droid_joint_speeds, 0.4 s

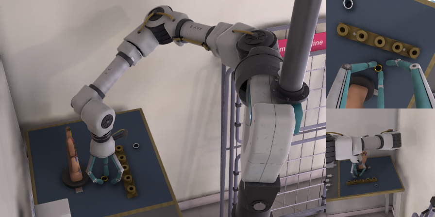R joints 74 47 -103 94 -105 67 135, 469 -188 13, 0 0 -100, -13 99 0, 29, tips 0 -19 199, 22 12 199, -15 9 200. Torso joints 453. Base. Camera 202 904 1357, 5 -73 -68, -100 -7 0

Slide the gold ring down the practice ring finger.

[0.00, 0.00, 0.00, 0.00, 0.00, 0.00, 0.00, 0.93, 0.000, 0.013, 0.002, 0.000, 0.000, 0.000, 0.004, -0.007, -0.001, 0.000, 0.000, 0.000, 0.000]
